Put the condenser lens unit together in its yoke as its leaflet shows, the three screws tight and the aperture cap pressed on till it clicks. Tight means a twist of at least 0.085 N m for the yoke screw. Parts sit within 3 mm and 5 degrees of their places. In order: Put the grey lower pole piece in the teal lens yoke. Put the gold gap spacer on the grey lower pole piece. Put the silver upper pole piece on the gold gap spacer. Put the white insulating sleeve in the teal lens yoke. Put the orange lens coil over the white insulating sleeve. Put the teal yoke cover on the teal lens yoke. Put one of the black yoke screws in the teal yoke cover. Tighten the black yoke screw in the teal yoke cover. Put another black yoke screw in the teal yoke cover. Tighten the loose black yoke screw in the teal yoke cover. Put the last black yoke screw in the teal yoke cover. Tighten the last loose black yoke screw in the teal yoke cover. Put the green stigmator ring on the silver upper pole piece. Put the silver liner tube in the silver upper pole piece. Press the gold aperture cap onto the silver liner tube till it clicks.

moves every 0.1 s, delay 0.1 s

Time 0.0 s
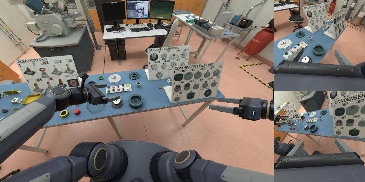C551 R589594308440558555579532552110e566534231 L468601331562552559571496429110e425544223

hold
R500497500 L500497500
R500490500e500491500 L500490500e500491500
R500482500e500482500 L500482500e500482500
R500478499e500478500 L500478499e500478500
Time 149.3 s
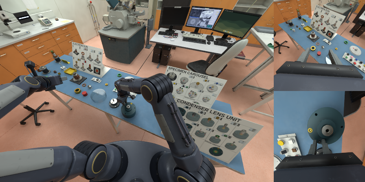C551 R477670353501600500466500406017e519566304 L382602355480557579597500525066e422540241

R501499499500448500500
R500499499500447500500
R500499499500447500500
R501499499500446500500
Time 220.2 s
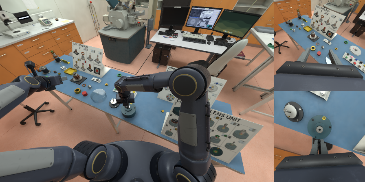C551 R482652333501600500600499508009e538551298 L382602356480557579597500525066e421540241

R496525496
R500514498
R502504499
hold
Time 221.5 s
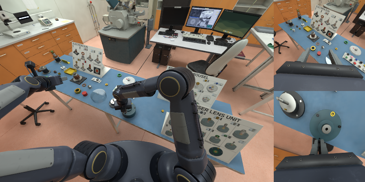C551 R478664330500600500599500510009e532555301 L382603356480557579597500525066e421540241

R502505499
R501505499
R501505499
R501505499
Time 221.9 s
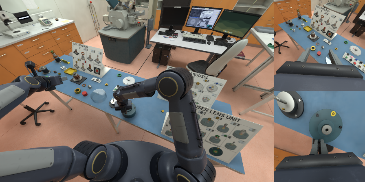C551 R479666330500600500599500510009e531556302 L382603356480557579597500525066e421540241

R501505499
R501505499
R501505499
R501503499
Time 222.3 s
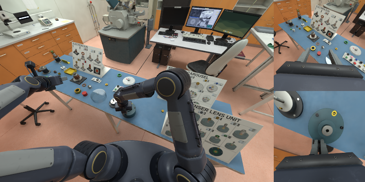C551 R479669330500600500599500510009e530558303 L382603356480557579597500525066e421540241

hold
R500499499
hold
hold
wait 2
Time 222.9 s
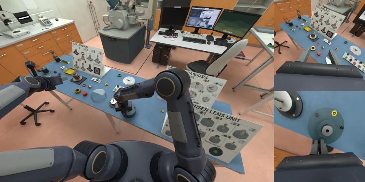C551 R479669330500600500599500510008e530558303 L382603356480557579597500525066e421540241

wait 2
R499499499500503500500
R499499499500522500500
R499499499500543501500
R499499499501553501500
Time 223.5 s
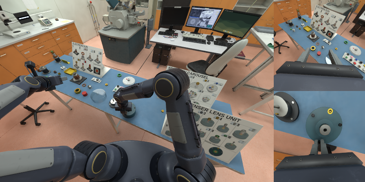C551 R479669330501600500599499487008e529558302 L382603355480557579597500525066e421540241

R499499499501553500500
R499499499500554500500e482495484
R499499499500555501500
R499499499501555501500
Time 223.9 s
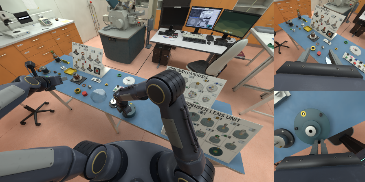C551 R479669330501600500561499421008e522555296 L382603356480557579597500525066e421540241

R499499499501555500500
R499499499500554500500
R499499499500554501500e481501483
R499499499501554501500
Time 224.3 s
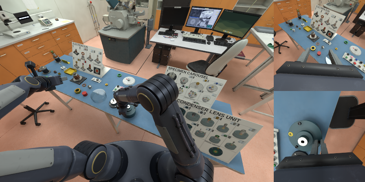C551 R479669330501600499484500401008e515555290 L382603356480557579597500525066e421540241

R499499499501555500500
R499499499501555500500
R499499499501554501500
R499499499501554501500
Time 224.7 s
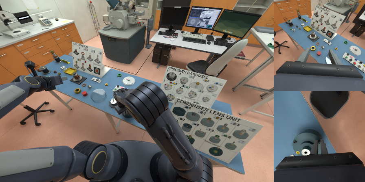C551 R479669330501600500417501444008e507556282 L382602356480557579597500525066e421540241

R499499499500554501500e481507484
R499499499500555501500
R499499499501555500500
R499499499501553500500
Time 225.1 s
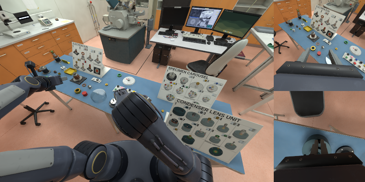C551 R479669330500600500402501521008e500558276 L382603356480557579597500525066e421540241

R499499499501555501500
R499499499500554501500e483513486
R499499499500555501500
R499500499501553500500
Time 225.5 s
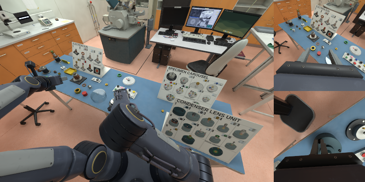C551 R479669330500600500448501585008e493563270 L382602356480557579597500525066e421540241

R499500499501555500500
R499500499501555501500e485515488
R499499499501554501500
R499499499500554501500
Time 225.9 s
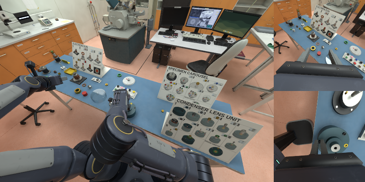C551 R479669331500600500527500596008e486569265 L382603356480557579597500525066e421540241

R499499499500549501500e488516491
R499499499501532500500
R499499499501512500500
hold
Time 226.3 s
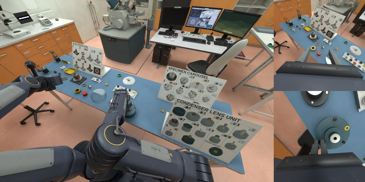C551 R479669331501600500575499566008e482575261 L382603356480557579597500525066e421540241

hold
R501499499500500500500
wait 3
R501499499500500500515
R501499499500500500509
hold
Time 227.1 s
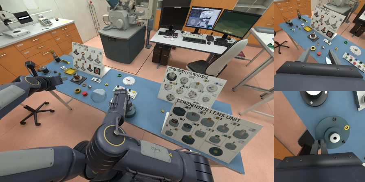C551 R479669331501600500575499566008e482575261 L382603356480557579597500525066e422540241

hold
R500500499500492501500
R500500499500473501500
R500500499500456500500
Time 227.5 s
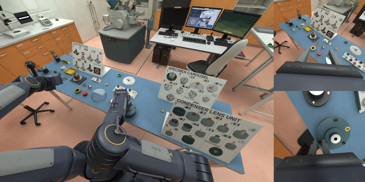C551 R479669330500600500568500573017e482574261 L382603356480557579597500525066e422540241

R500499499500450500500e510488508
R500499500500450500500
R501499499500449500500
R501499499500450500500
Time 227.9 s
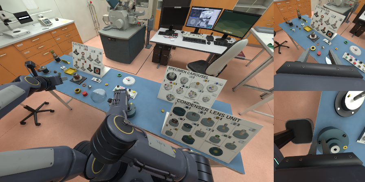C551 R479669331500600500500500600017e487569265 L382602356480557579597500525066e422540241

R501500499500451500500e512489511
R501500499500450500500
R501499499500450500500
R501499499500449500500e514490512
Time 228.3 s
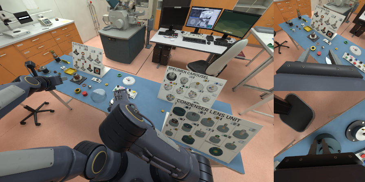C551 R479669331500600500431500573017e493563270 L382603356480557579597500525066e422540241

R501499499500449500500
R501499499500451500500
R501499500500451500500
R501499499500450500500e514494513
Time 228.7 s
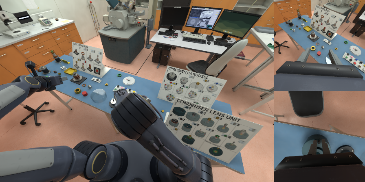C551 R479669331500600500400500506017e500559276 L382603356480557579597500525066e422540241

R500499499500449500500
R500500498500450500500
R501499499500450500500
R502499499500449500500
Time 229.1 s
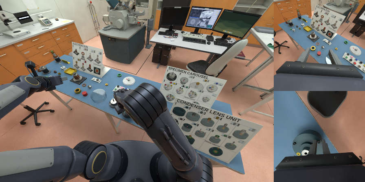C551 R478670330500600500424500435017e506556282 L382603356480557579597500525066e421540241

R501499499500449500500e514498513
R501499499500449500500
R500500499500450500500
R501500500500451500500
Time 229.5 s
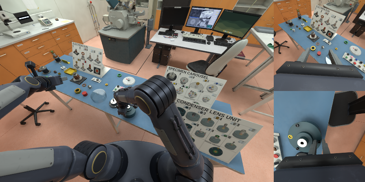C551 R479669330500600500491500400017e514555288 L382603356480557579597500525066e421540241

R501499499500450500500
R501499499500450500500
R501499499500450500500e513502512
R501499499500449500500
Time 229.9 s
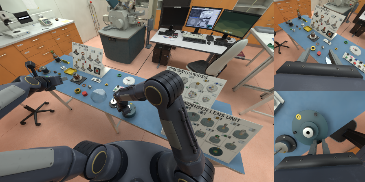C551 R478670331500600500562500422017e521555295 L382603356480557579597500525066e421540241

R501500499500450500500
R501500499500458500500
R501499499500477500500
hold
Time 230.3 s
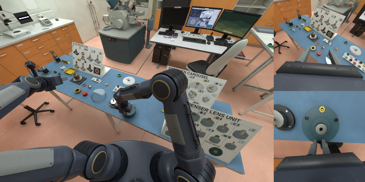C551 R478670330501600500597499476017e526557300 L382603355480557579597500525066e421540241

hold
R501500499501500501483
hold
hold
